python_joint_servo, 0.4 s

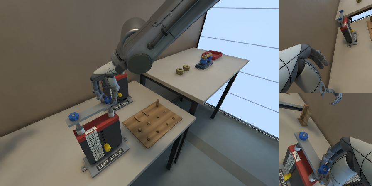R joints 150 43 -129 129 118 -8 28, 494 32 301, -1 0 -100, 49 87 -1, 19, tips 15 30 134, 25 65 135, 6 65 135, -12 47 60. L joints 99 106 -76 119 110 -65 12, 536 417 373, -1 0 -100, -91 42 1, 62, tips 12 -12 134, 26 -90 135, 7 -90 135, -11 -43 71. Torso joints 617. Base. Head -11 36. Camera 142 -17 572, 79 -15 -59, -19 -98 0
right.servo_j([2.619, 0.759, -2.254, 2.254, 2.060, -0.132, 0.482])
right.gripper.move(0.019)
right.move_thumb(0.015, 0.030, 0.134)
right.move_index(0.025, 0.065, 0.135)
right.move_middle(0.006, 0.065, 0.135)
right.move_ring(-0.012, 0.047, 0.060)
left.servo_j([1.735, 1.851, -1.324, 2.075, 1.914, -1.126, 0.213])
left.gripper.move(0.062)
left.move_thumb(0.012, -0.012, 0.134)
left.move_index(0.026, -0.090, 0.135)
left.move_middle(0.007, -0.090, 0.135)
left.move_ring(-0.011, -0.043, 0.071)
torso.move(0.617)
base.move(0.000, 0.000, 0.000)
head.move(-0.191, 0.625)

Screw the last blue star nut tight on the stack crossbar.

right.servo_j([2.894, 0.447, -2.492, 2.284, 2.409, 0.094, 0.618])
right.gripper.move(0.004)
right.move_thumb(0.015, 0.050, 0.128)
right.move_index(0.024, 0.056, 0.132)
right.move_middle(0.006, 0.058, 0.132)
left.servo_j([1.737, 1.847, -1.323, 2.078, 1.910, -1.127, 0.221])
left.gripper.move(0.061)
left.move_middle(0.007, -0.091, 0.135)
